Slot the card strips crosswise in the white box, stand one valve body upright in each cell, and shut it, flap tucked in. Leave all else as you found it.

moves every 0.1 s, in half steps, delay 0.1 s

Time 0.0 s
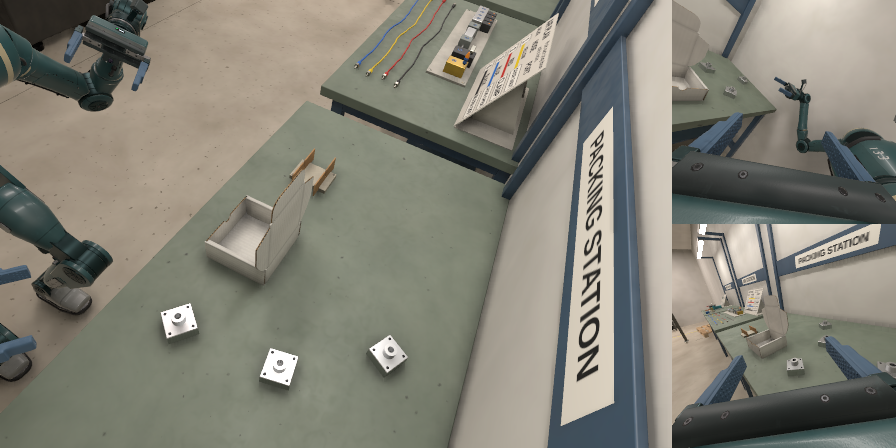C550 R418641318588507547547492412110e325691318 L403627436505507400409459493110e360687498

hold
B501501500
B504505500
B509511500
B513516500
B517521499
B521525499
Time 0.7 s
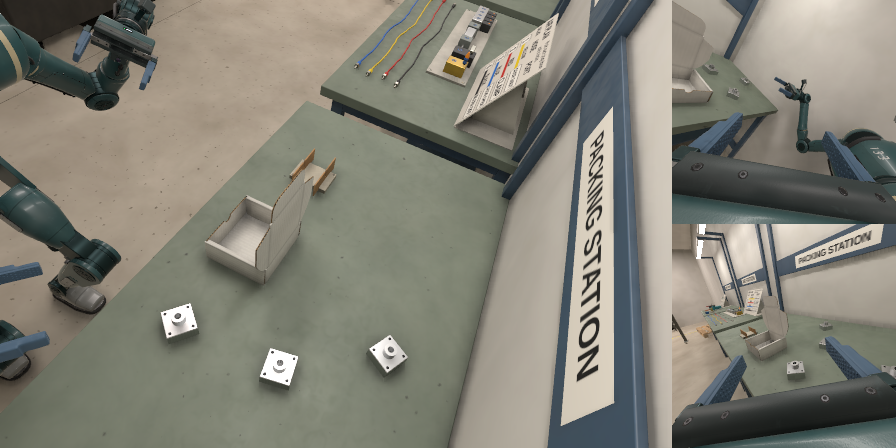C550 R424641320588507547547492412110e333691322 L409627438505507400409459493110e368687502

B524529499
B527533500
B528535500
B530536499
B531537499
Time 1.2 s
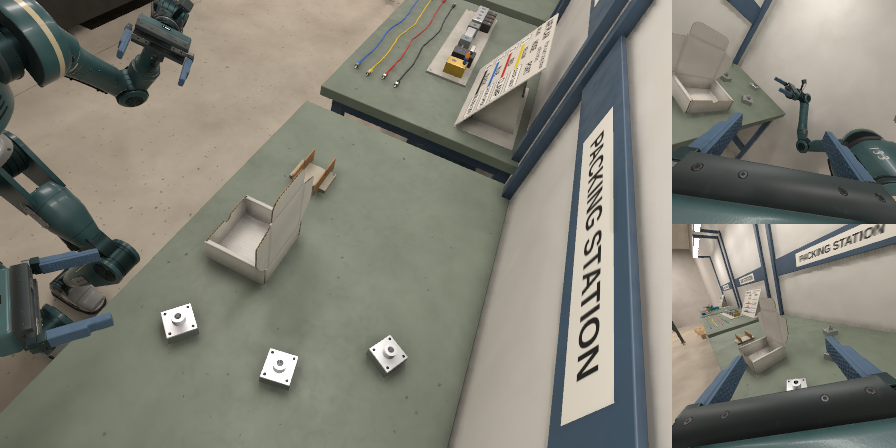C550 R443641330588507547547492412110e353691331 L428627448505507400409459493110e388687511

B531538499
B530537499
B528535499
B527533499
B525530500
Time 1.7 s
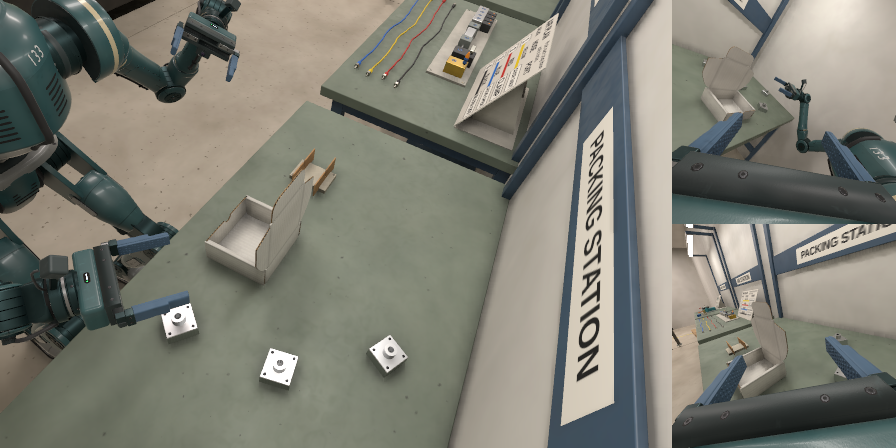C550 R466641340588507546547492412110e375691342 L451627458504507400409459493110e411687522

B522526500
B518522500
B514518499
B510513499
B506507500
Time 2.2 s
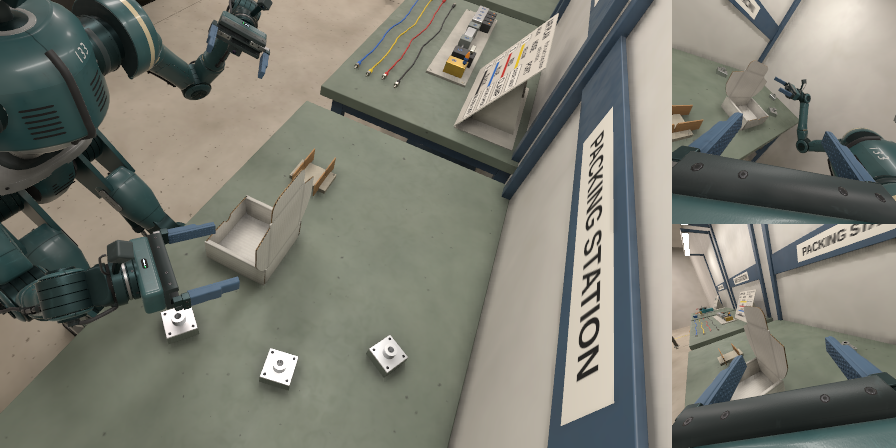C550 R480641346588507546547492412110e388691348 L466627464504507400409459493110e424687528

hold
hold
hold
hold
hold
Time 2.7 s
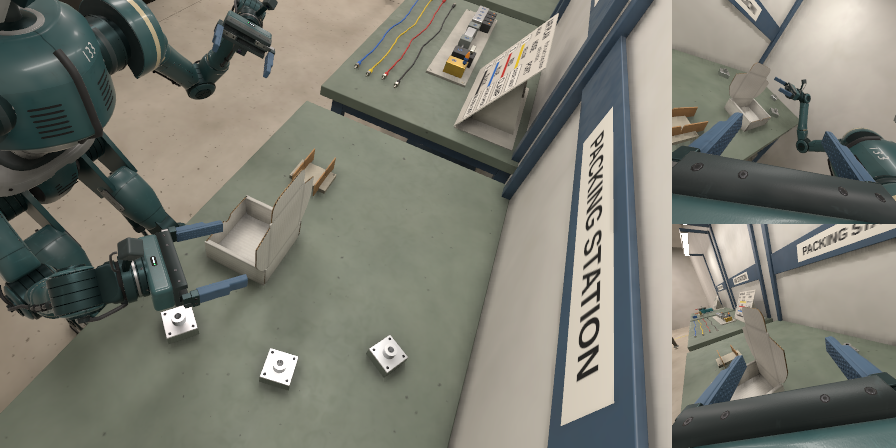C550 R481641347588507546547492412110e388691348 L467627465504507400409459493110e425687528

R498496498490504497497 L510512495508506496495
R496494494478506493489 L524524491518512491484
R491490490463510490500 L539540486527518487500
R489486487453514486492 L551552483537522482484
R487482485445516483500 L557558483541526478500
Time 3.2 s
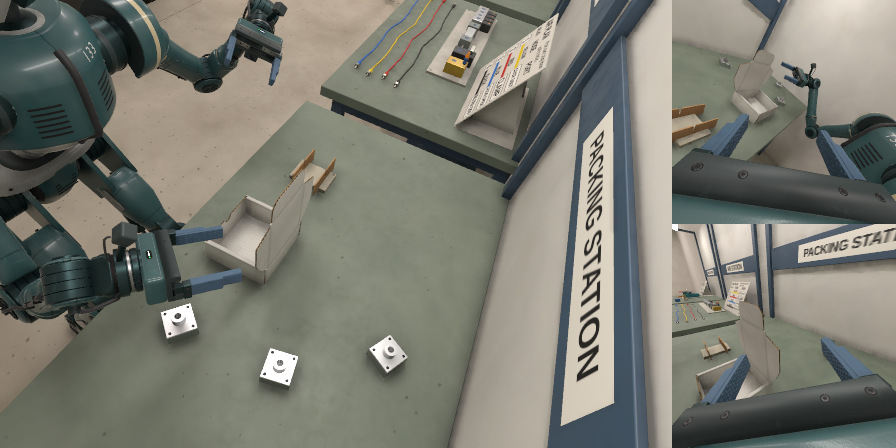C550 R480639345592511537539468414092e386691345 L475634462494525403405469498085e433679532

R487482485443516483492 L559560483543526478485
R487480485445516483500 L561560483543526478500
R487480485445518483493 L563560483543528478485
R487480485445518483500 L563560485543528476500
R487478485445516483492 L563558487543526476485
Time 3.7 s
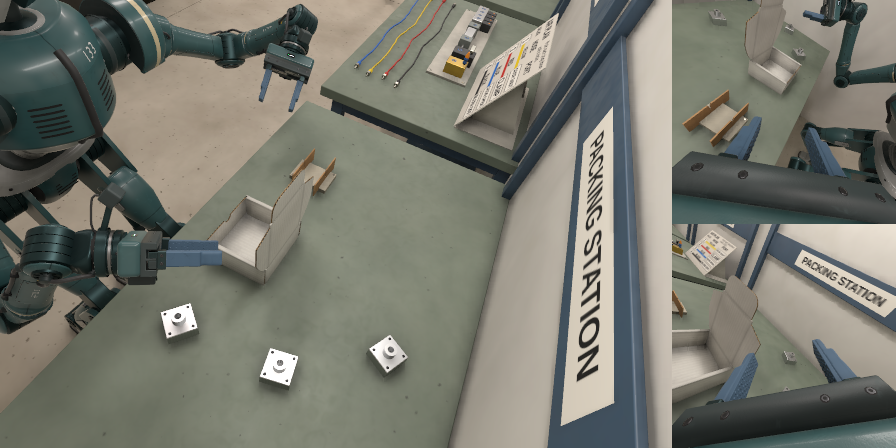C550 R476634341598511518521427435077e382690340 L489649458481559421402486513058e447663535

R487478485445516485500 L565556487545526476500
R487478485443516485493 L565556485545526476486e567470440
R485478487443516483500 L565554485543526476500e557462447
R485478487445516483492 L561550487539526478492e548460451
R485476487445516483500 L552538489533520482500e536466460
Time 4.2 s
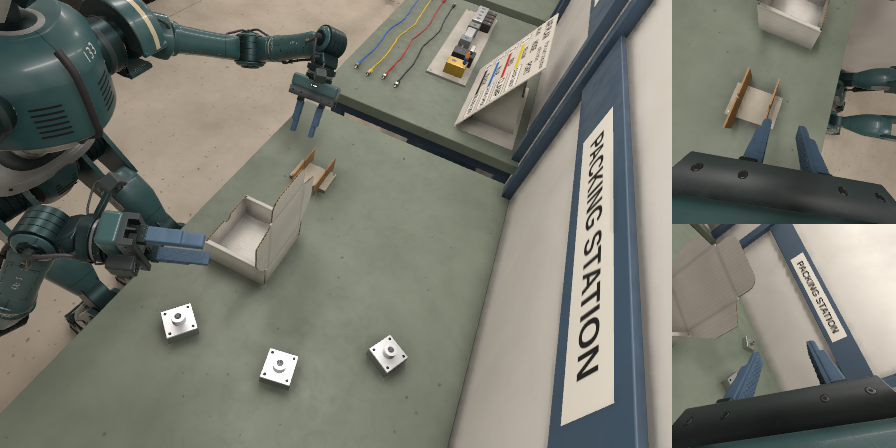C550 R472628337600500498500401484054e375689334 L508665454483589458406498535029e466650520

R485476487445516483493 L538526492523514487500e524476471
R483476489445518483500 L520514495512508491500e513486485
R485474489445518483493
R485476489445516483500
R485476489449514485497
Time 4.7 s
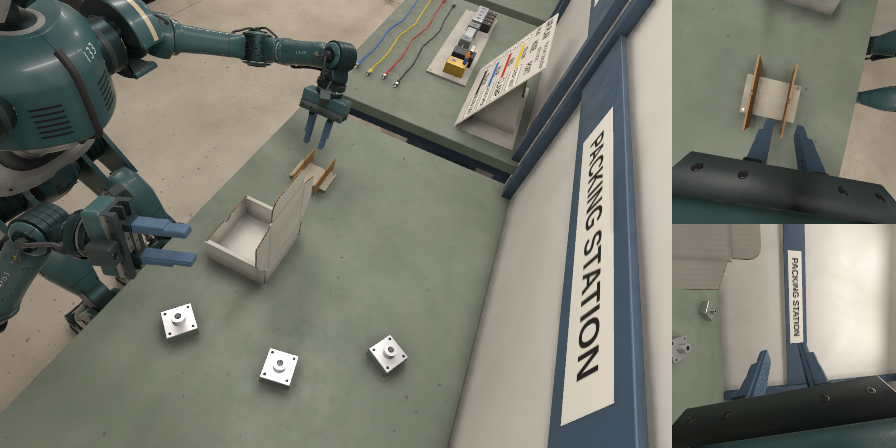C550 R468621334597481487487408536039e367689330 L513668453486594469409500541029e469647516

R488482493459512488500
R492486496472508491500
R496494498484504495500
R498498498
hold
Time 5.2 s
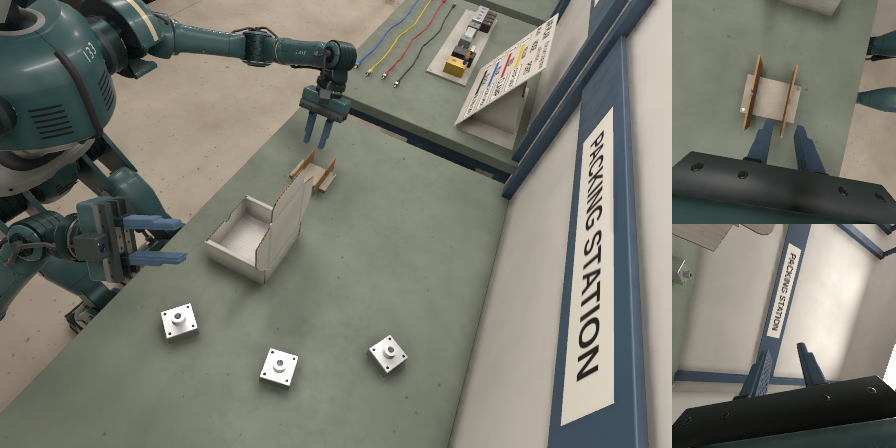C550 R466618332595472486484419557036e363688328 L513668453486594468409500541029e469647516

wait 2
R502498504498500500500
R503490512494500498500
R505478522486498495500e509488489
R506468534476498491500e513480481
R507458548467498490500e521474479
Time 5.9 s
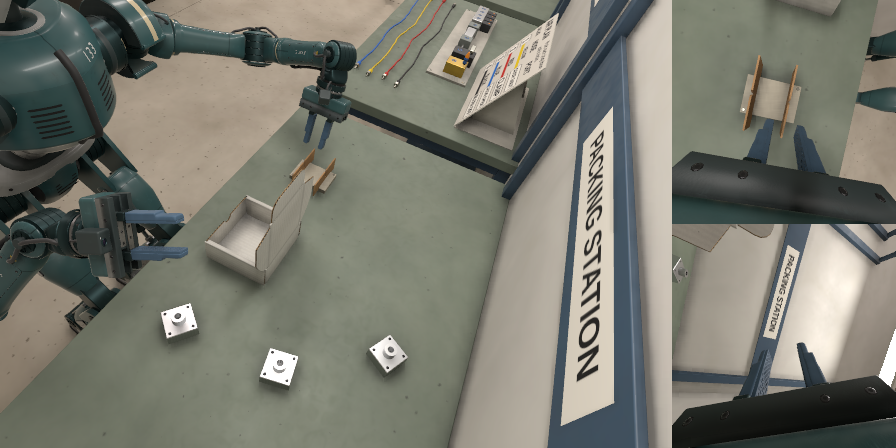C550 R467615336594469489482424563036e365685326 L513668453486594468409500541029e469647516

R507452560459498488500e527470477
R504446572453496484500e531462474
R500444582445498481500e532456470
R497442592439498479500e532448468
R491448601433500475500e532440466
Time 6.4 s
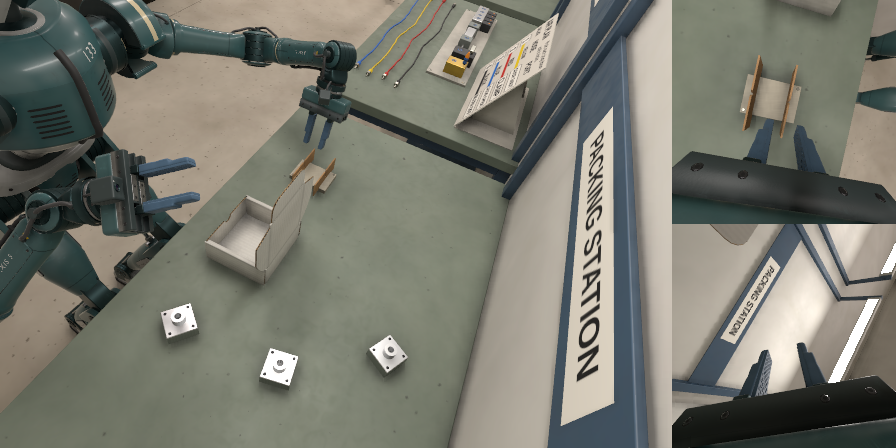C550 R469601354589455507473461588036e374675319 L513668453486594468409500541029e469647516

R485456605428502472500e528434466
R482466607424502470500e524428465
R477476605420504468500e522422469
R475490601418504464500e516418469
R475504595418506462500e511414471
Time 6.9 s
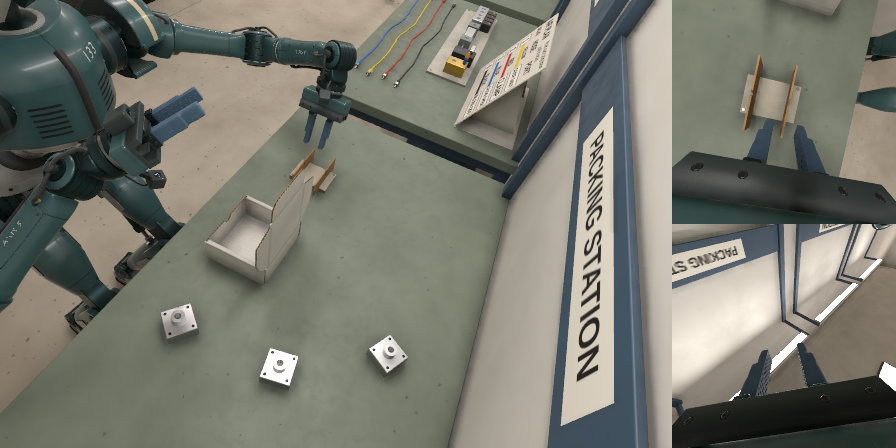C550 R465592382577450539475533591036e381656311 L513668453486594468409500541029e469647516

R474516585418506462500e503414474
R476528571418508460500e495414476
R479538557422508460500e489420479
R482544543424506462500
R486548531426506464500
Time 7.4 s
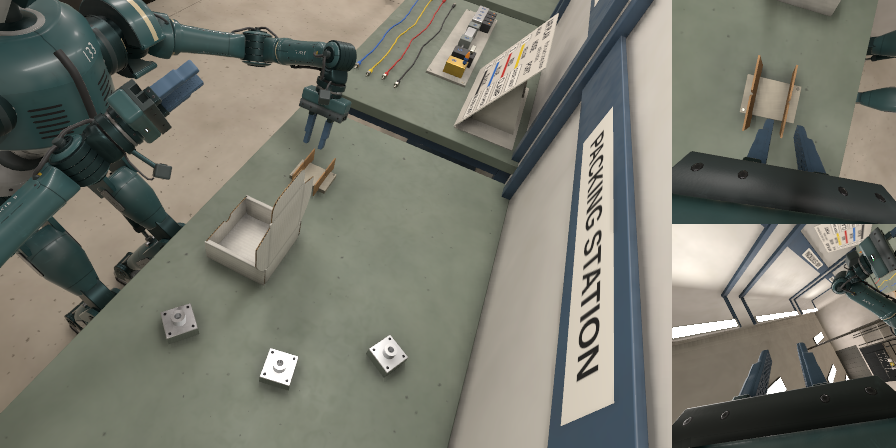C550 R459599402565465567503590543036e379635305 L513668453486594468409500541029e469647516

R491550517430506466500
R494550504436506467500
R496546492442506471500 L500500500502500500500
R495544488447504475500
R497538484453504478500
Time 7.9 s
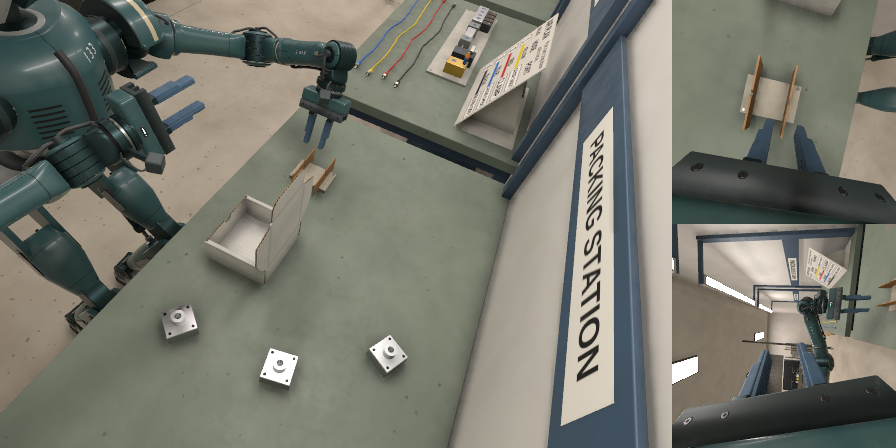C550 R457611404563491577532593485036e373620304 L513668453486594469409500541029e470647516

R499534482459504480500
R499528480465502484500
R501522482473502487500
R501516486482502491500
R500510492488500495500
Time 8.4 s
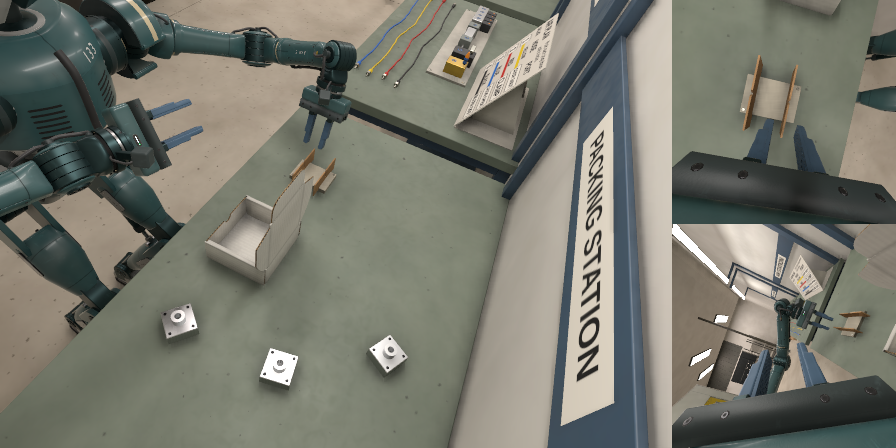C550 R456619399564507576545578456036e367613304 L513668453486594469409500541029e470647516

R500504496494500498500
hold
hold
hold
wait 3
Re502512496
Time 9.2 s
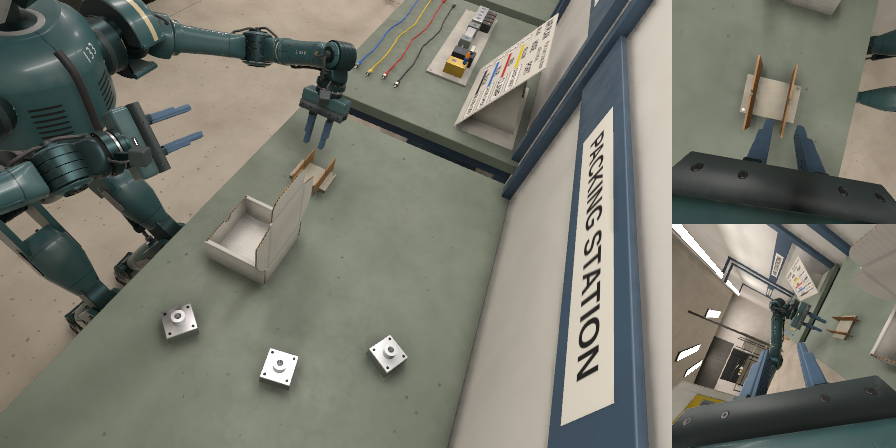C550 R456620398565509576546575452036e367612304 L513668453486594469409500541029e470647516

hold
Re502518496
Re504524496
Re506532496
Re508542496
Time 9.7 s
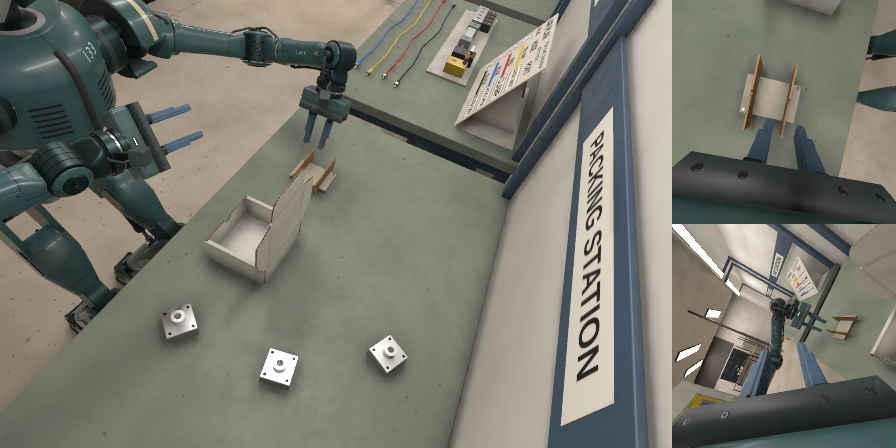C550 R456620398565509576546575452036e368617303 L513668453486594469409500541029e469647516

R500502500498500500500e510548497
Re510552497
Re514558499
Re514562503 Le500504498
Re514566505
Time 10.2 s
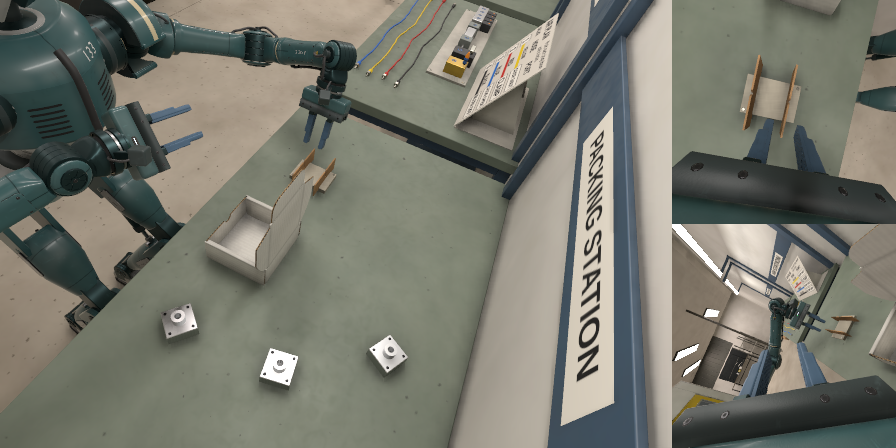C550 R456620399564509576546575452036e371632303 L513668453486594469409500541029e470647515

R500500500e517564511
R500502500e517568513
Re519566519
hold
R500500500e504518506
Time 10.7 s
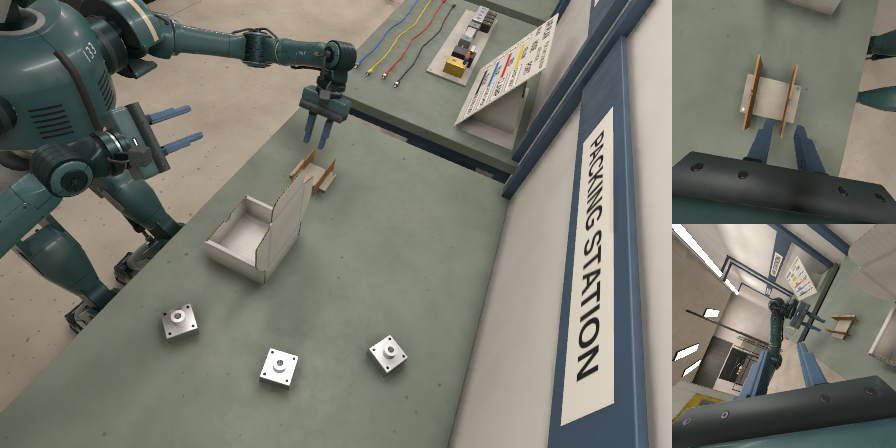C550 R456620398564509576546575452036e375647306 L513668453486594469409500541029e469647515

hold
hold
hold
L498508498
L496518494498500500503
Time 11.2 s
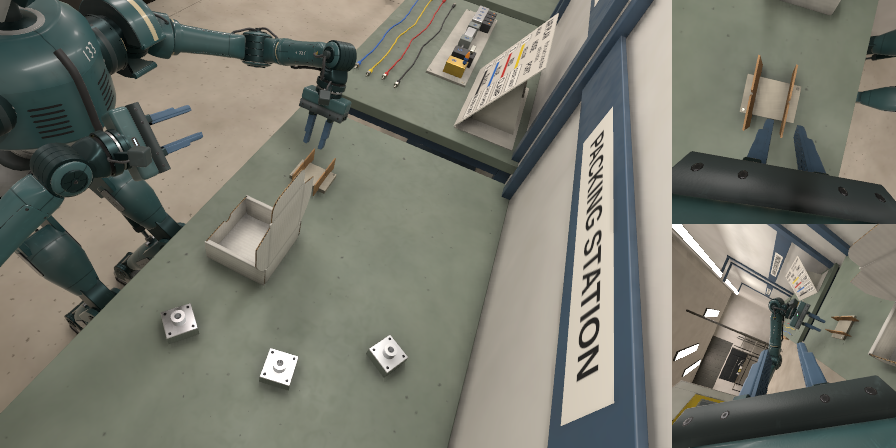C550 R456620398564509576546575452036e375648306 L513669453486594469409500541029e469647515

L493528490
L493530486500500500488
L493530488500500500500
L495526490500500500487
L496520494
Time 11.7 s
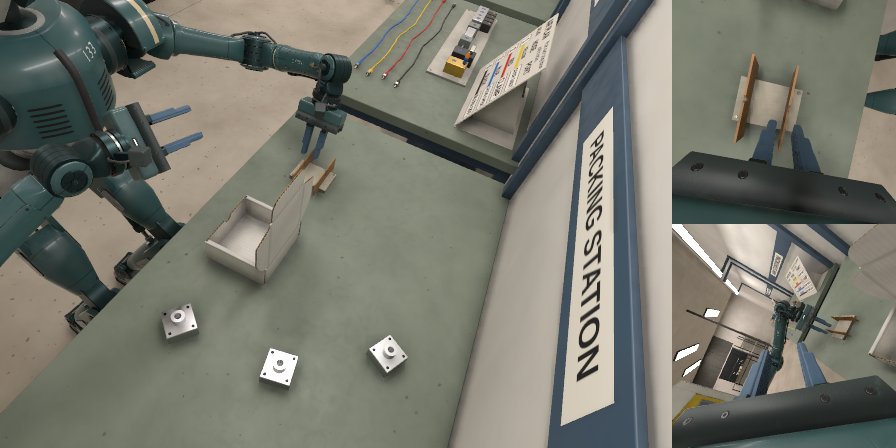C550 R456620398564509576546575452036e375648306 L511676451486594469409500541018e468651516

L498514494
hold
L500502498
L500500500500500500482
hold
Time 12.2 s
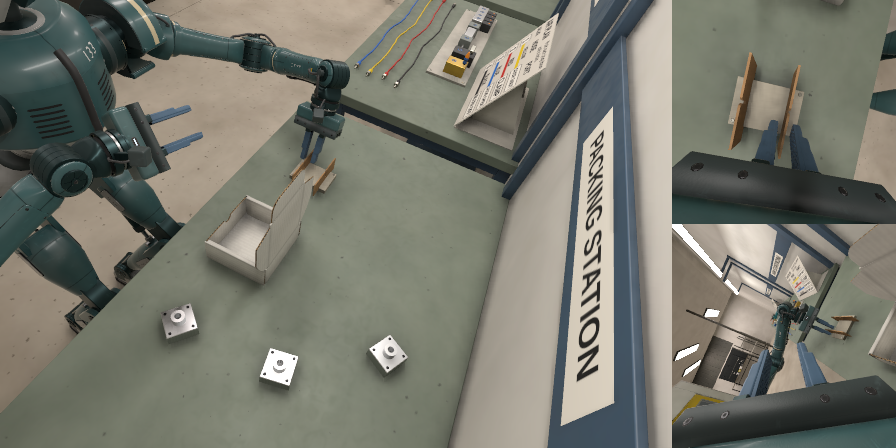C550 R456620398564509576546575452036e375648306 L511678450486594469409500541009e468651516

hold
hold
hold
hold
R508502500 L500486500498500500500
R516502499 L498472498496498502500
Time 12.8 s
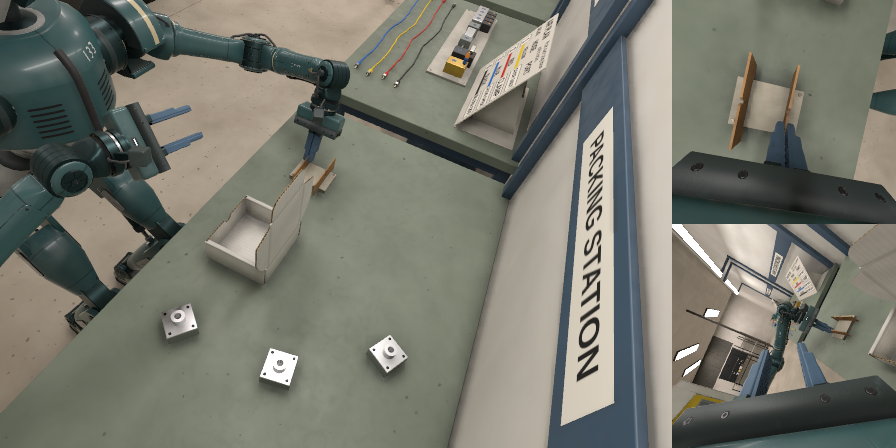C550 R456620398564509576546575452036e375648306 L511678450486594469409500541001e468651516

R524504499 L493456488491496511500
R530506496 L489450477483492521500
R534508496 L480448463474486533500
R536508496 L476450453464482544500
R536506498 L473452449459480550500
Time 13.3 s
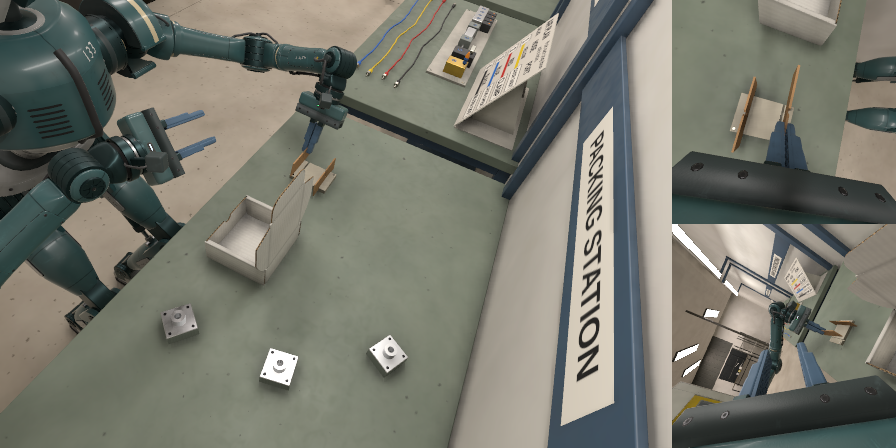C550 R464622398564509576546575452036e380650309 L508666444472584453407489534001e470651512

R538506496 L473452447457478550500
R536506496 L473448447457478550500
R536506496 L475446447455478552500
R536508496 L479446449455478552500
R536506496 L479446449457478550500
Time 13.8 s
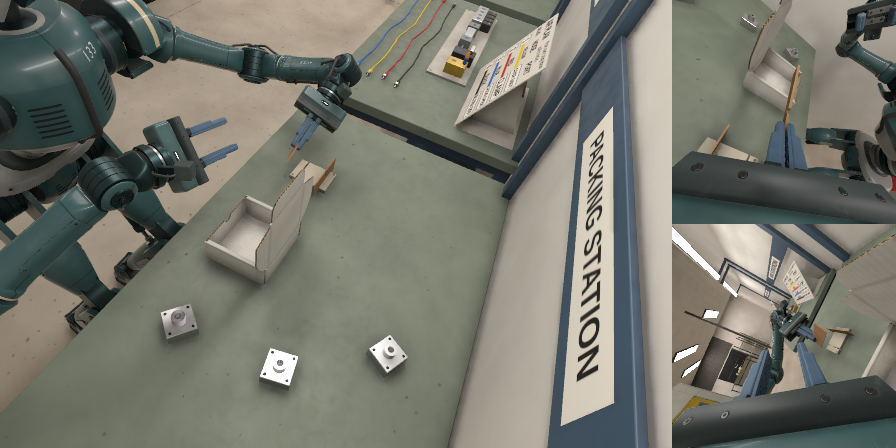C550 R472623397564509576546575452036e385651311 L501653432455546423412460528001e468658511

R536506496 L481446451457478550500
R534506498 L484446453455478550500
R528506499 L484446455455478550500
R518504497 L486444457457478550500
R510502497 L488446459456480548500
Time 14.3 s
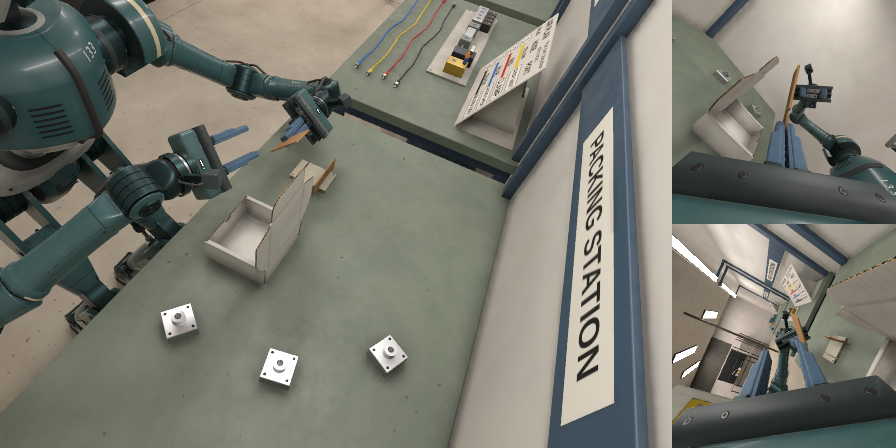C550 R482625396564509576546575452036e391653315 L496638418465486407435433535001e458675510

L488450463458480546500
L491462472466484538500
L495472482475488527500
L499486490487494515500
hold
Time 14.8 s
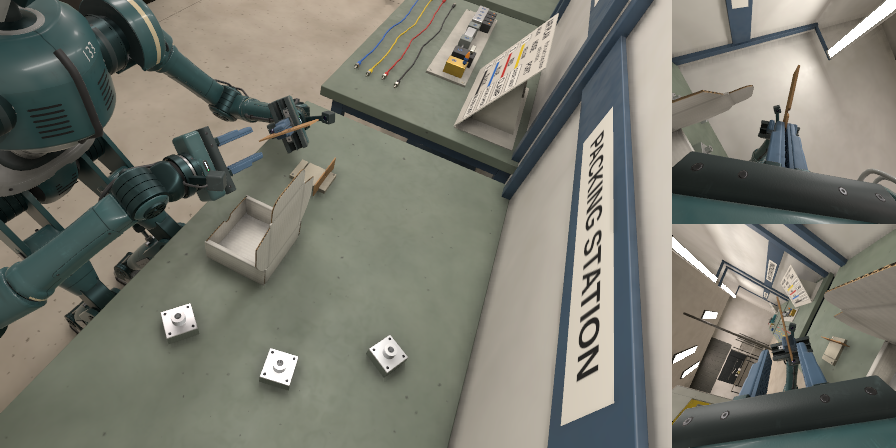C550 R483625396564509576546575452036e391653315 L494627410489451414454425548001e449687503

hold
L498500500
R500500502
R507502510
R513506521498500500503
R522510533
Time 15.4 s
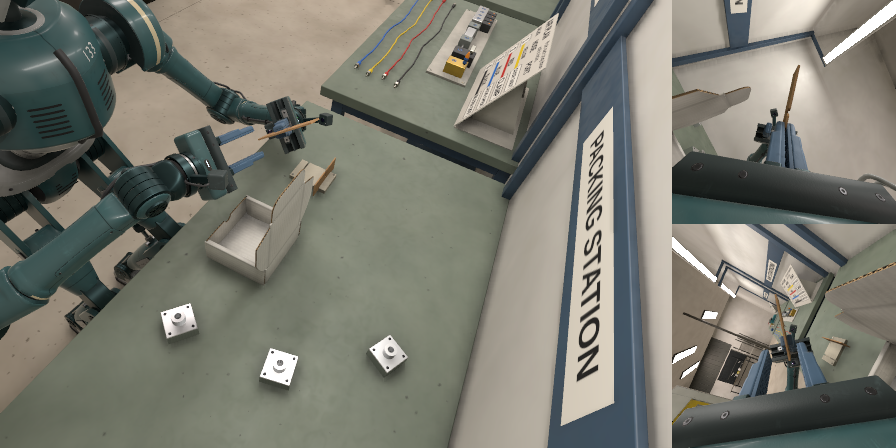C550 R484626398564510576546575452040e393653316 L494627410490450414454425548001e449687503

R528512539500502500483
R528512539
R526508533498500500479
R519504525
R513502515500500500500
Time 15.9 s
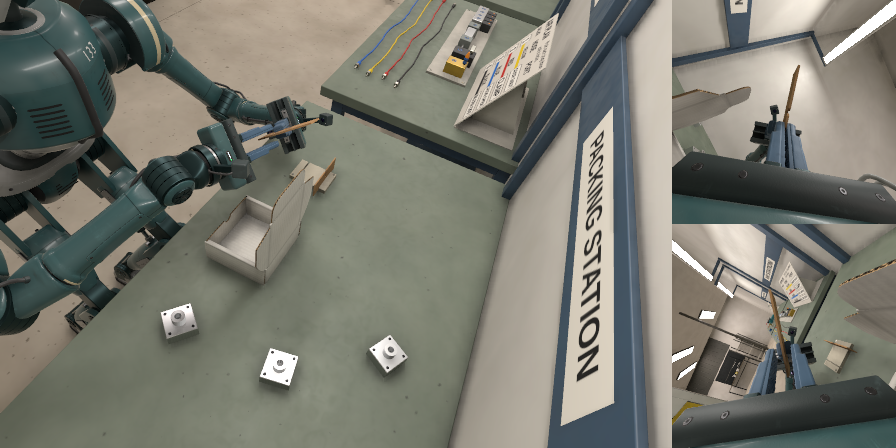C550 R491628407564510576546574451018e401652322 L494627410490450414454425548001e449687503

R506502508
R502500502
hold
R500500500500500500482
R500500500
hold
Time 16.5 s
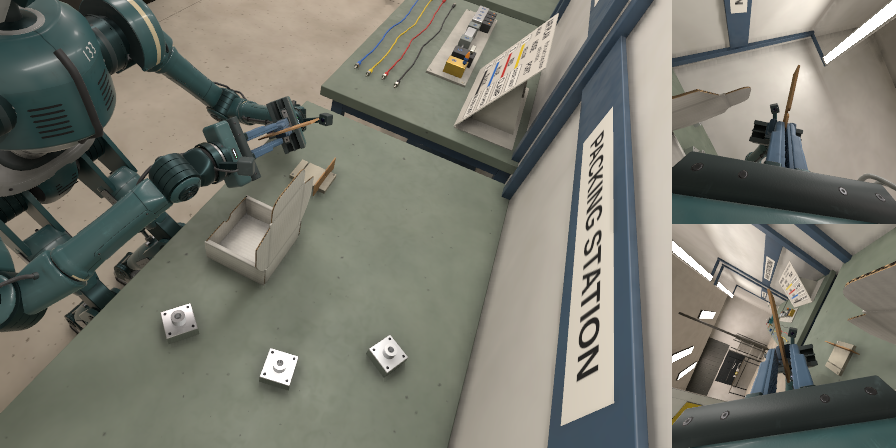C550 R492628408565510576546574451012e402653323 L494627410490450414454425548001e449687503

hold
hold
hold
L500500500500500500528
hold
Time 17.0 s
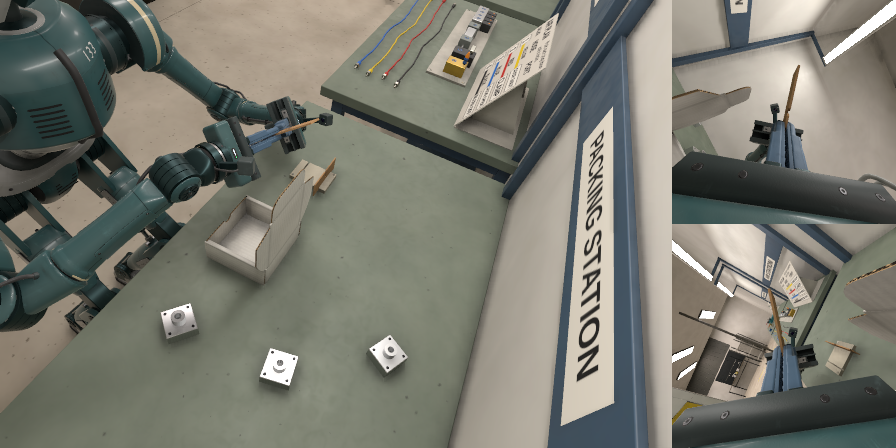C550 R492628408565510576546574451002e402653323 L494627410490451414454425548002e449687503

hold
hold
hold
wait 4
R498500498 L500502502
R494498494 L503508512502500498500
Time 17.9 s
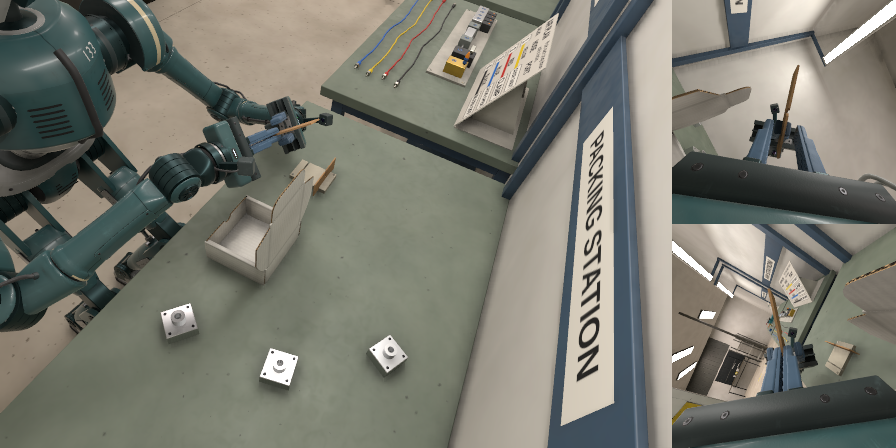C550 R492628408565510576546574451002e402653323 L494627410490450414454425548029e449687503

R489498489500502502500 L505516526504502496500
R477500483494504506500 L510526534511504487500
R461502482487508513500 L514534535521510477500
R449506479475514521500 L520538535530516464500
R438514471466520532500e480424467 L526542533536518456500
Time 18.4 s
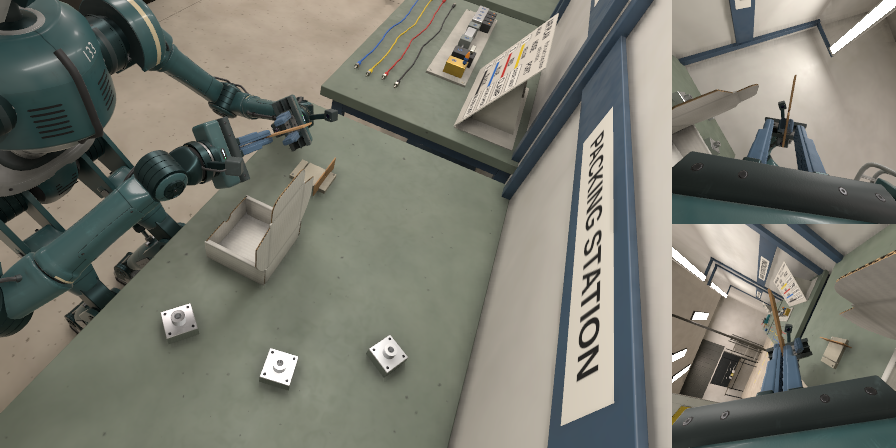C550 R485628404567519572538574445002e397647317 L496633417480462410447427543029e453681509

R442526455460524538500e478420467 L528542531540520454500
R451538436458526540500 L528542531542520452500
R462550422458526540500 L532542532544520452500
R467554412458526540500 L534542536544520452500
R469556405456526542500 L534544536544520452500
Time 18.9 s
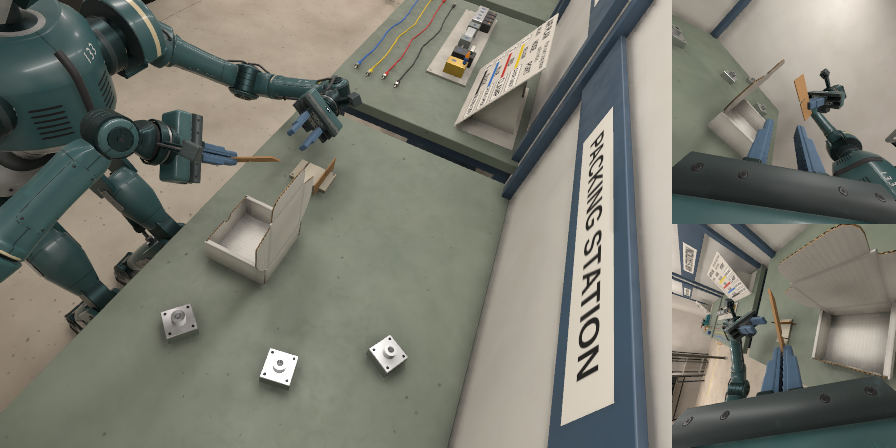C550 R472638389566563541500555416002e391630311 L504644426457510410424442530029e467664508

R469556403456526542500 L534544536544520452500
R467556406458526540500 L536542538542520452500
R467554408458526540500 L538540538542522452500
R470544417464522536500 L540540540542522452500
R477534437471518528500 L542538540541520450500e514446497
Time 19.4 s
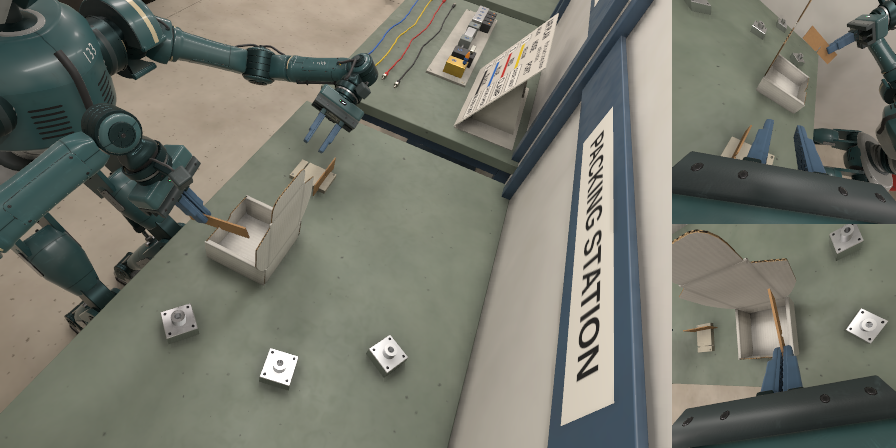C550 R463652364541591498465514407002e391622311 L514655436458560432409470529029e474649503

R486522463483510517500 L542536542542518452500e508450506
R493508486492504508500 L542534542542518452500
L538530536536518458500
R500500500 L529520527526514469500
L519512517517508481500
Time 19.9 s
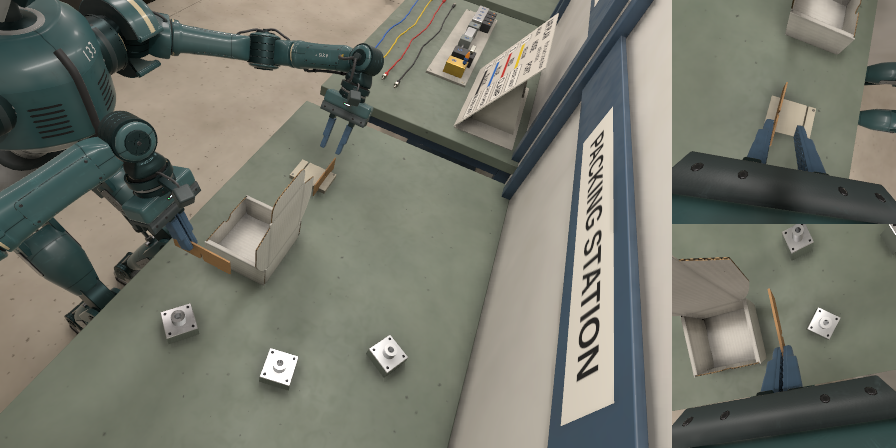C550 R460655357531594486458500409002e392621312 L525664446481591463408497539029e476640504

L508506508508502492500
hold
hold
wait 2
L498500498
hold
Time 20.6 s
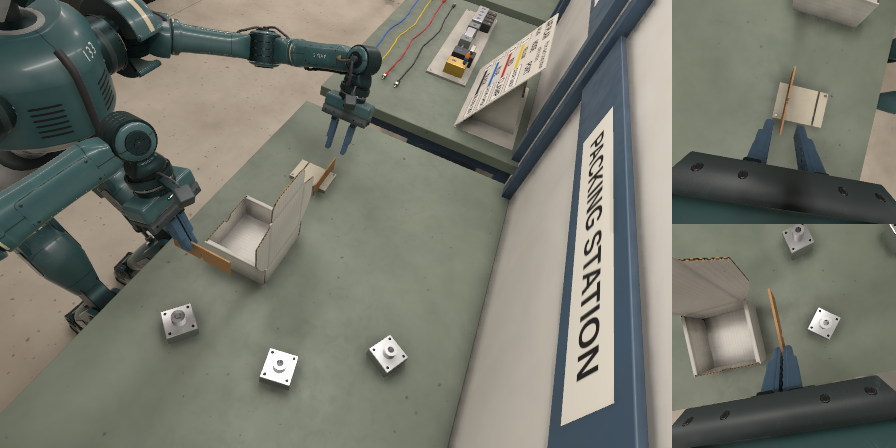C550 R460655357531594486458500409002e392621311 L526665447486594468409500540029e476640504

hold
hold
L498512496
L496524492500500500503
L495534490
L495540488500500500488
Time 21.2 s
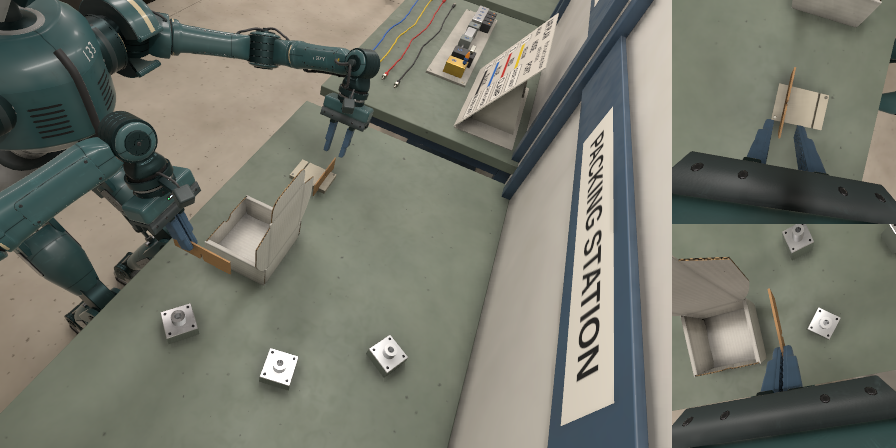C550 R460655357531594486458500409002e392621311 L526669446486594469409500540032e475642504

L495540486
L495534488500500500487
L496524492
L498516494
L498508498
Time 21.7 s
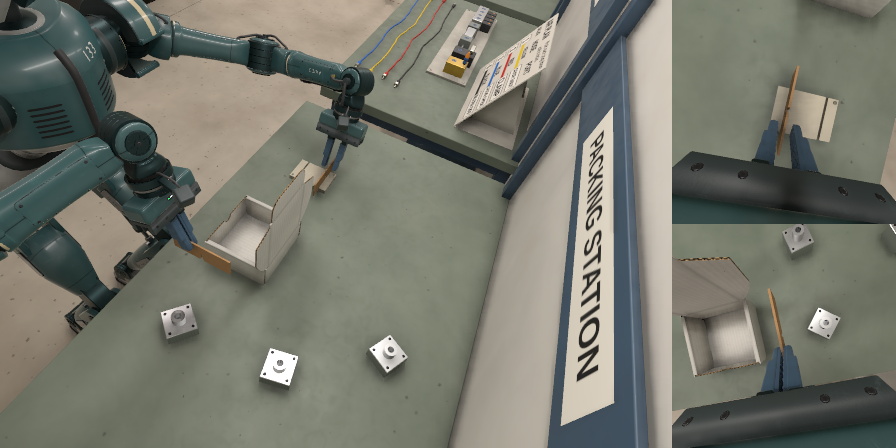C550 R460655357531594486458500409002e392621312 L524677444486594469408500540018e474645504

hold
L500500500
L500500500500500500482
hold
L500500500
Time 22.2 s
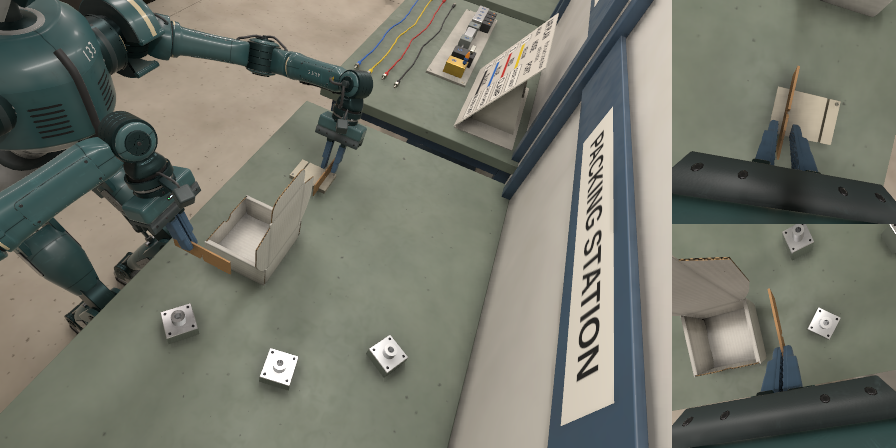C550 R460655357531594486458500409002e392621312 L524678443486594469408500540008e474646504

hold
hold
hold
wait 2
L498488498
L496474492
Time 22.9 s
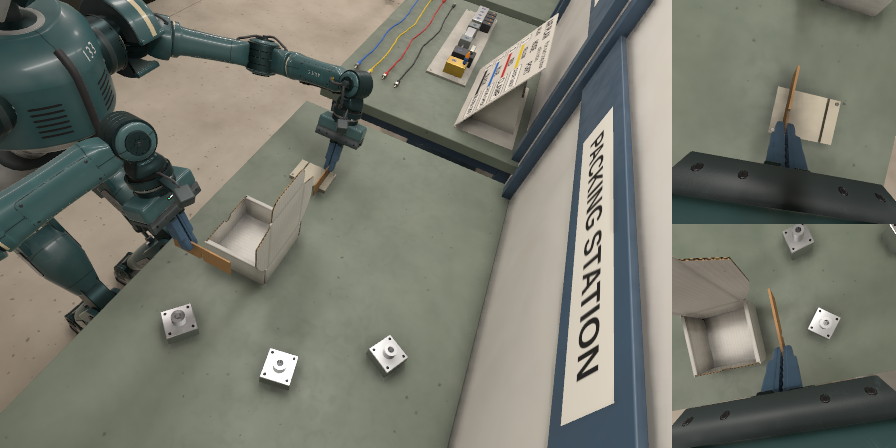C550 R460655357531594486458500409002e392621312 L524677443486594469408500540001e474645504

R500500500 L483460481
L468454470
L448456455500502500500
L431464442498502500500
L420470434
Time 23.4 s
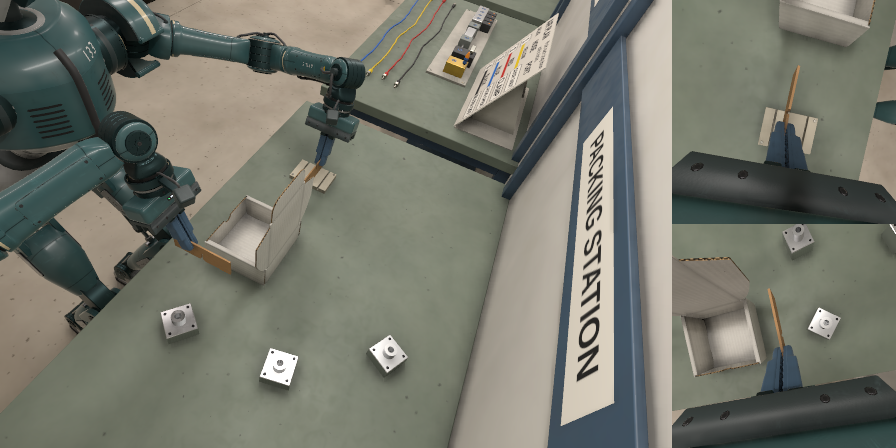C550 R460655357531594486458500409002e392621312 L514667434486594469409500541001e475643503

L416474432
L422478424
L433486415
L445494405
L453500398
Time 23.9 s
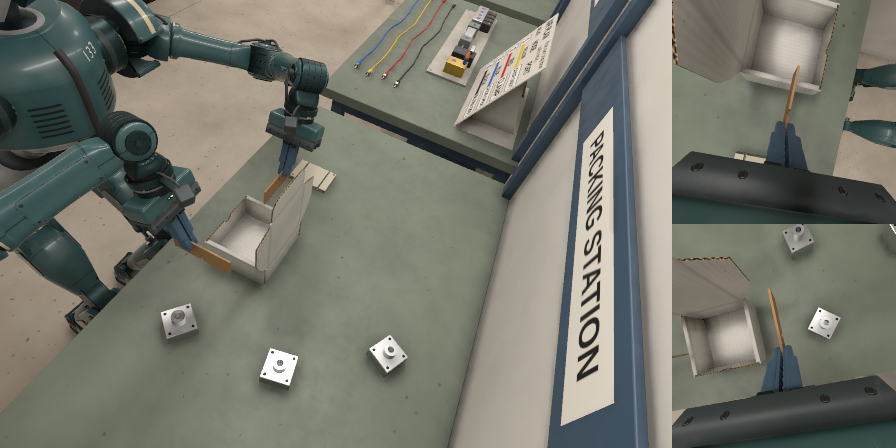C550 R460655357531594486458500409002e392621312 L494662413486594469409500541001e478644492

L457502398
L461504404
L470502421
L477502445
L489502473
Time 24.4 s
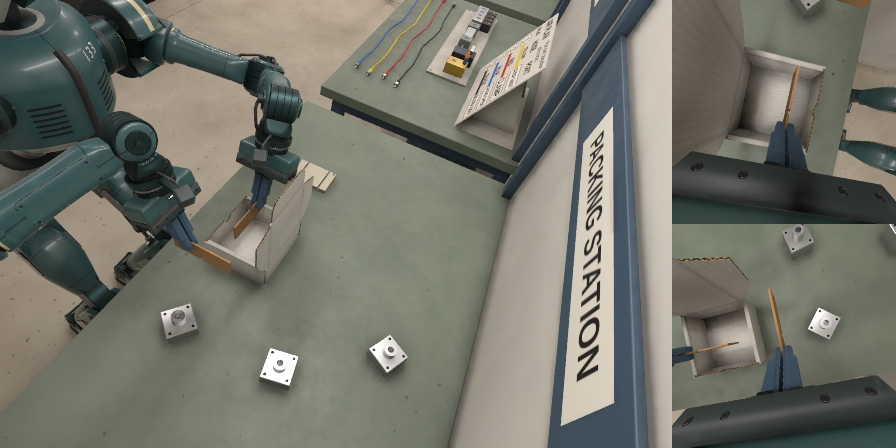C550 R460655357531594486458500409002e392621312 L485663391485594469409499541001e478643474

L497500490
hold
L500500500
hold
L504508500
L510518497
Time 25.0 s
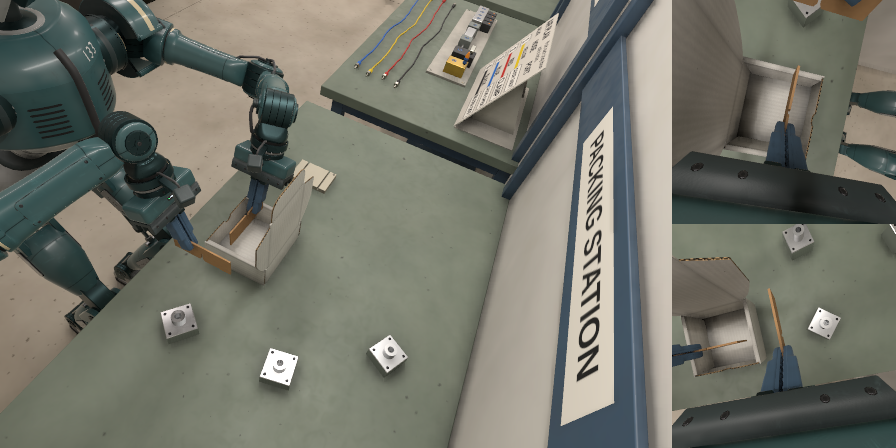C550 R460655357531594486458500409002e392621312 L484663389486594469409500541001e478643473

L516532497
L516540495
L514546495
L510546495
L506538498
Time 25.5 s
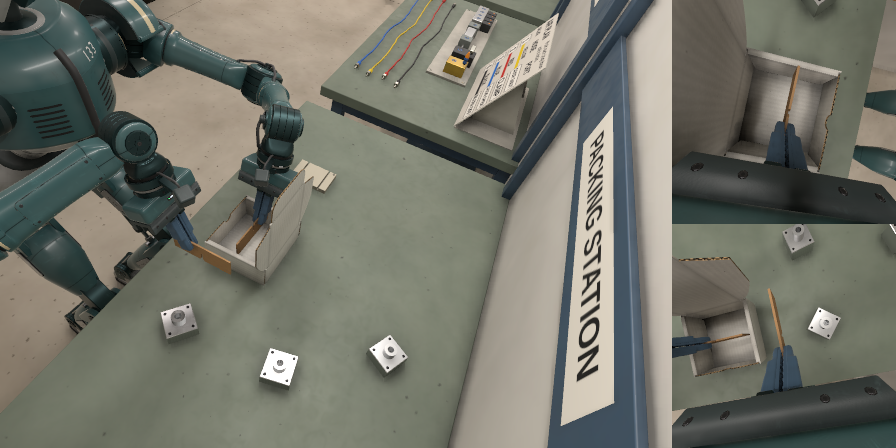C550 R460655357531594486458500409002e392621312 L488673388486594469409500541001e477648473

L504528500
L502518500
L500512500
hold
hold
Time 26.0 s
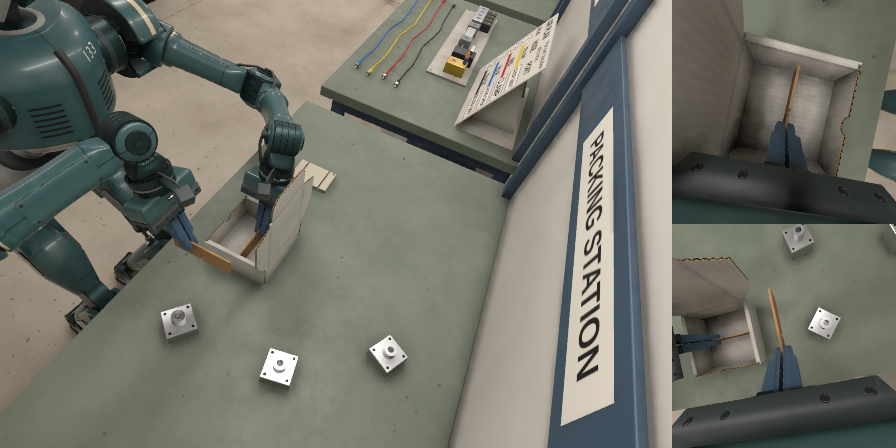C550 R460655357531594486458500409002e392621312 L489679388486594469409500541001e477650473

L500500500500500500520
hold
hold
hold
hold
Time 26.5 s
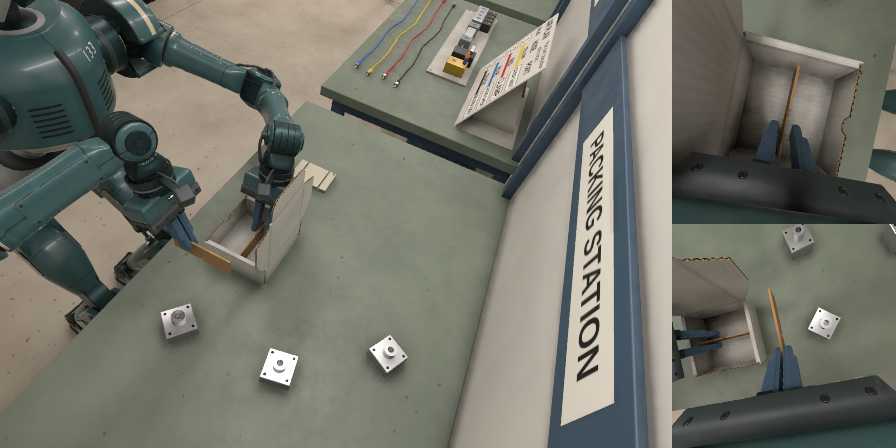C550 R460655357531594486458500409002e392621312 L489679388486594469409500541021e477650473

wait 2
L500496502
L500490504
L501472514
L501456524
L506440546
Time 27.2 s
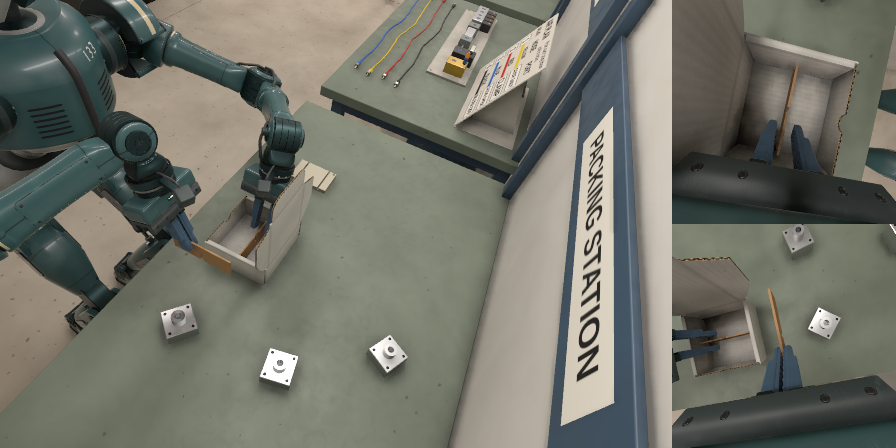C550 R460655357531594486458500409002e392621312 L489675390486594469409500541021e477647475

R502502504 L510434568498500500505e505484550
R513506517 L519436589496500502500
R526514535 L525444603494500504500
R543524558 L532448610490500507500
R558530579 L534454612488500507500
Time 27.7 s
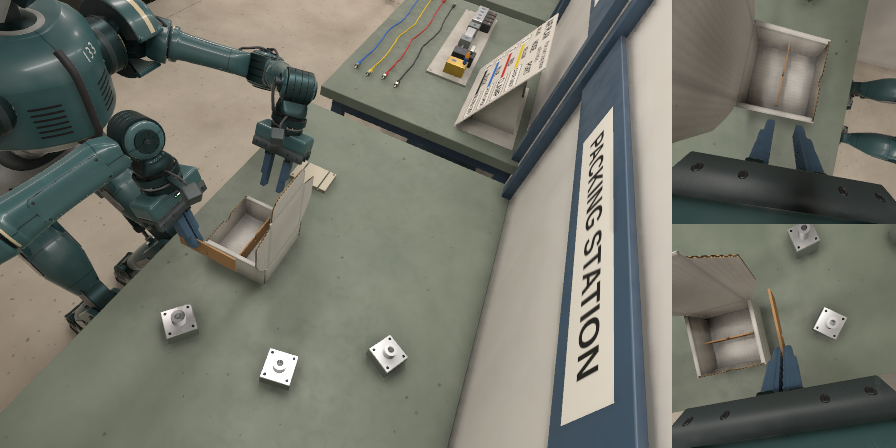C550 R464657362531594486458500409002e399622316 L493658411485592465409500541026e477643494

R561532587 L536458610486500507500
R554532581500498498500 L535460604488500507503e476476581
R539532564 L526466583490500505500e479470565
R524530545 L519474557494500502500e486482539
R511526523 L510488530498500502500
